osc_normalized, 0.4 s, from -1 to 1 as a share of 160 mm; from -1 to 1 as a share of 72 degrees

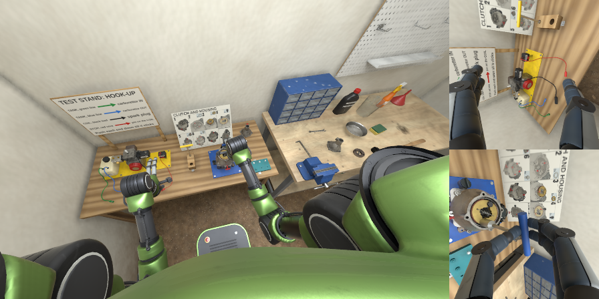R 574 -128 1104, 80 6 -60, 59 6 80, 7, tips 0 -12 144, 12 12 146, -12 12 147. L 446 247 1147, 76 5 -64, -64 -4 -77, 126, tips 0 75 145, 12 -74 147, -12 -74 147. Base. Head -12 58. Camera 98 -14 1834, 52 -11 -85, -21 -98 0

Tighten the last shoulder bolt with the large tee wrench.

[0.067, -0.022, -0.004, 0.002, 0.000, -0.656, 1.00, 0.000, 0.000, 0.008, 0.000, 0.000, 0.000, 0.000, 0.000, 0.000, 0.002, 0.001, -0.001, 0.000, 0.000, 0.000, -1.00, 0.000, 0.000, 0.000, 0.000, 0.000, 0.000, 0.000, 0.000, 0.000, 0.000, 0.000, 0.000, 0.000, 0.000]
